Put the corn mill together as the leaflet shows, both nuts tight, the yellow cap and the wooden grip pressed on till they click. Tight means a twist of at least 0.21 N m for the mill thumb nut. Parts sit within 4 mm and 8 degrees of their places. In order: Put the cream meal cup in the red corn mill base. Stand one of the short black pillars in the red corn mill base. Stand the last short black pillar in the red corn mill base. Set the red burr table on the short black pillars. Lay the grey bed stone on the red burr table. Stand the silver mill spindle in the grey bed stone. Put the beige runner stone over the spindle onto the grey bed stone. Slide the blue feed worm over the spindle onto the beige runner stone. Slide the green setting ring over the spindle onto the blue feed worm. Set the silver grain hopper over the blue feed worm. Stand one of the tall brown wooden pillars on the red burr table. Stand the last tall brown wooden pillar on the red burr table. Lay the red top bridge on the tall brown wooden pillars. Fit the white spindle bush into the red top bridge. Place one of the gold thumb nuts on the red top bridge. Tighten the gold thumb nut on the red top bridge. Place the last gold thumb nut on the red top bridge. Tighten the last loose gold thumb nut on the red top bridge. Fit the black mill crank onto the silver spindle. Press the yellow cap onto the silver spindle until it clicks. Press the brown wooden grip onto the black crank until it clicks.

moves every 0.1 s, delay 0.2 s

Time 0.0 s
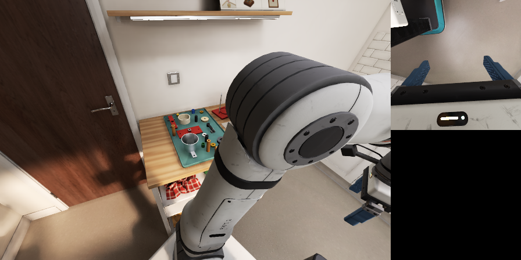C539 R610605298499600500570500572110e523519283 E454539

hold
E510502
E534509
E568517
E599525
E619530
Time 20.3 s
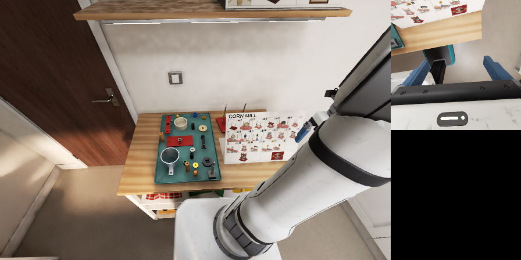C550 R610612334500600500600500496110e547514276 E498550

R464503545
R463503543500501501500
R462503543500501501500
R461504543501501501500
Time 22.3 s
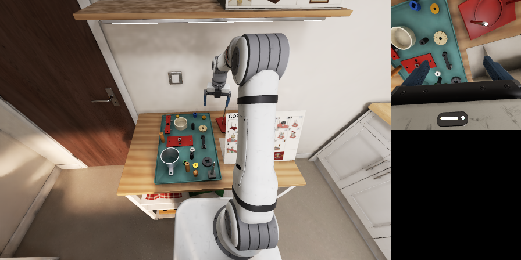C550 R527637412500600499599499489110e533535329 E498550

R453529513
R453529512500501501500
R453530512
R454530513
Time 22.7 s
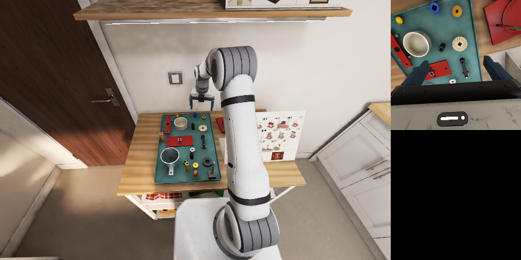C550 R507649419501600500599499488110e524544338 E498550

R453529512
R454529512501501501500
R458530511
R464530509
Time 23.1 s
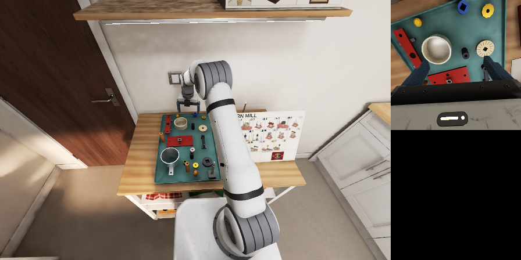C550 R487662424500600499599499487110e513556346 E498550

R477526506
R488521503
R497511501
hold
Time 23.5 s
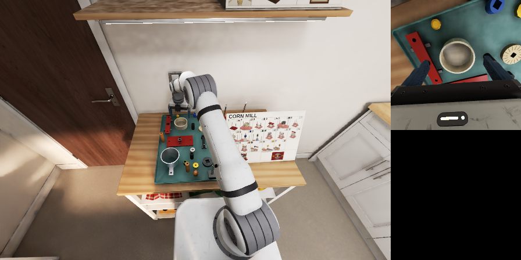C550 R475674427500600500599500486110e504569351 E498550

hold
hold
hold
R502506495500501499500
R503512491499501499500
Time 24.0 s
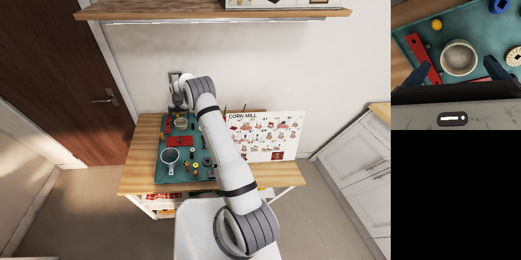C550 R474676427500600500599500486110e503571352 E498550

R503512492
R502509496
R501508498
R500508499
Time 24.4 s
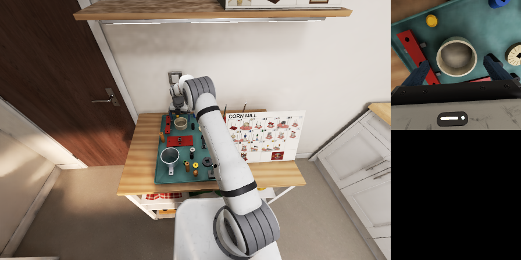C550 R475680425501600499599499486110e503572352 E498550

R500511499
R500513500
R500512500
R500509500
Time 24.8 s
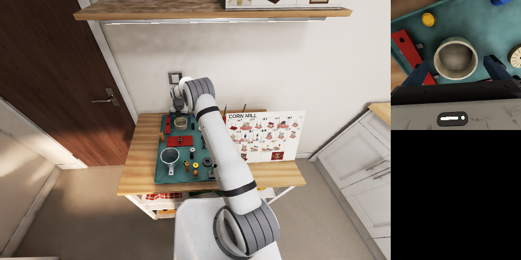C550 R475684424501600499599499486110e503573353 E498550

hold
R500501500
R500500500500500500460
R500500500500500500460
